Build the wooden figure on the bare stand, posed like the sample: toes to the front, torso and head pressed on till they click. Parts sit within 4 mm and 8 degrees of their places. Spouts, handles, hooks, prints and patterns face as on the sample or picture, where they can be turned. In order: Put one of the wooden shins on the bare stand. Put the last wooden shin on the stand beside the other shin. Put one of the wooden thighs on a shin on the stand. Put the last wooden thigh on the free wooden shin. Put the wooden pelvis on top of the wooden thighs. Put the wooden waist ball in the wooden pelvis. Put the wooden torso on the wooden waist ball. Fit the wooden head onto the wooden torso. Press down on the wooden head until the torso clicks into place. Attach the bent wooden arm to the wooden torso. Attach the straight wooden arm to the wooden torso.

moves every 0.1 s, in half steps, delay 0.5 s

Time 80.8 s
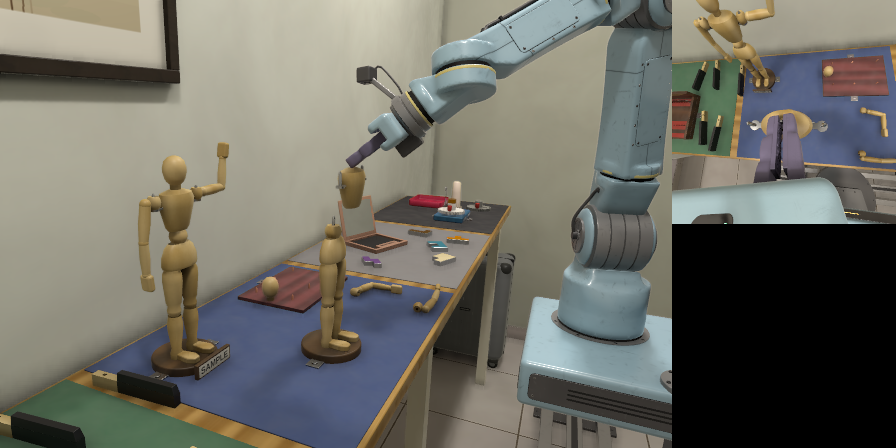C514 R509525441426564521527499596003e619460451

R467506509501500504500
R477514506
R488516502499500503500
R496514501
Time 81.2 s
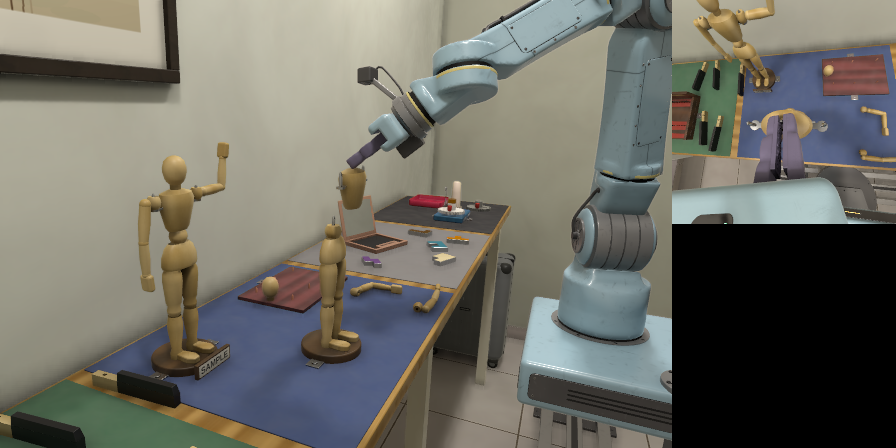C514 R509525441426564521527499596003e619461450

R501514502
R502514499
hold
R500502500
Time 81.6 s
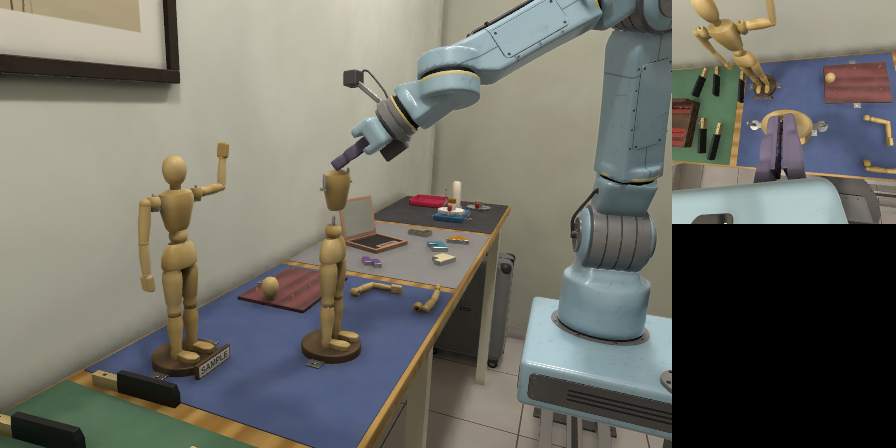C514 R503527443425562522527499596003e615462445

hold
hold
R500508500
R500516500
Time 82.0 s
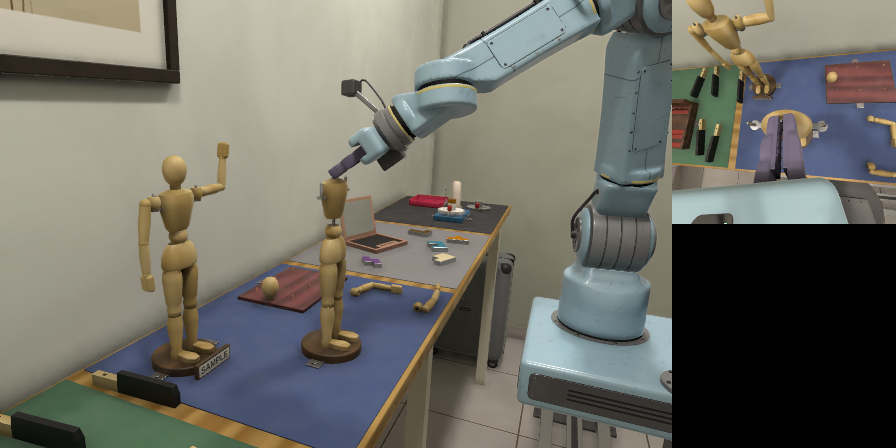C514 R502530443424562522527500596003e614463442

R500520500502500499500
R500518500501500497500
R498522501
R498528501500500494500
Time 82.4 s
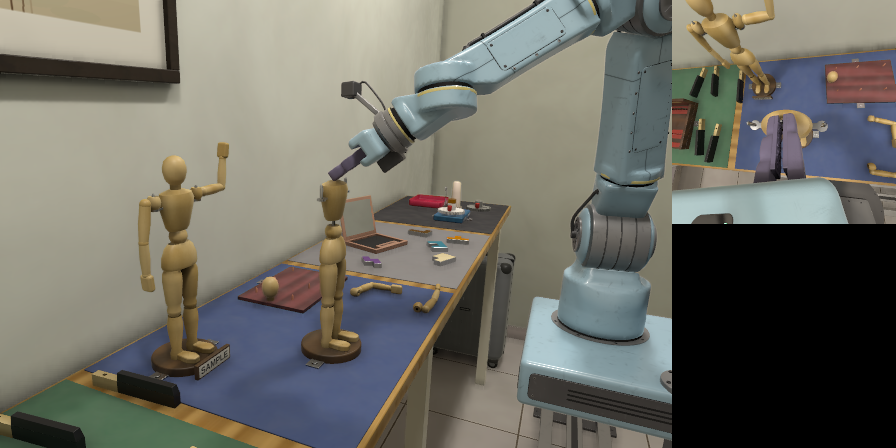C514 R502530443424562522527500596003e614463442

R498530501
hold
hold
R500520500501500496500
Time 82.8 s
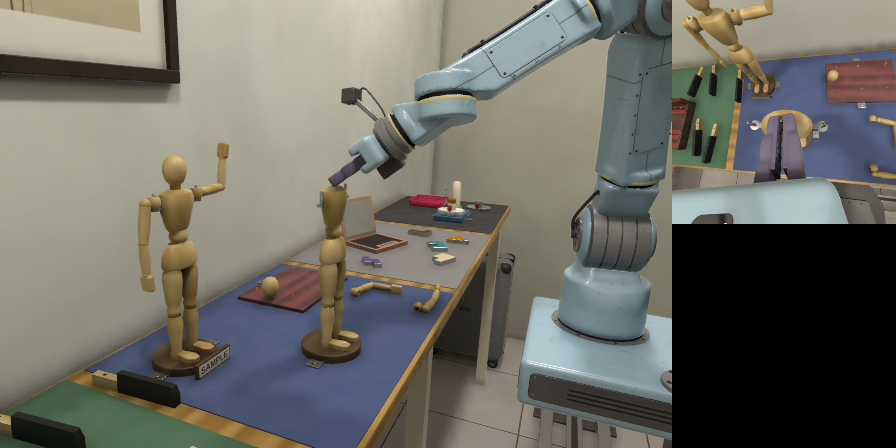C514 R502532443424561522527499596003e613464439

R500512500
R500506500499500498500
R500502500499500498510
R500502500499500498506
